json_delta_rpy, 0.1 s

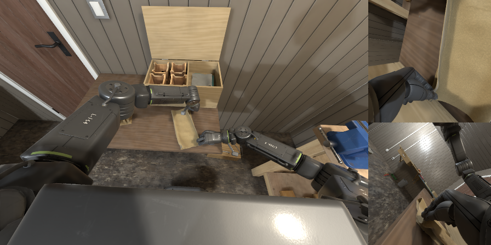R 374 -64 29, 13 57 -81, -17 82 54, 0, tips 12 38 105, 21 38 104, 5 43 107, -9 36 47, -18 35 43. L 595 2 30, 47 51 -72, -7 83 55, 0, tips 15 -34 106, 15 -43 106, 4 -35 103, -8 -36 47, -18 -35 43. Base. Head 3 57. Camera 123 2 610, 54 3 -84, 5 -100 0

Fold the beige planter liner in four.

{"right": {"position": {"x": 0.3, "y": -2.2, "z": -1.9}, "rotation": {"roll": 0.3, "pitch": 0.3, "yaw": -0.2}}, "left": {"position": {"x": 0.4, "y": -1.1, "z": -1.6}}}
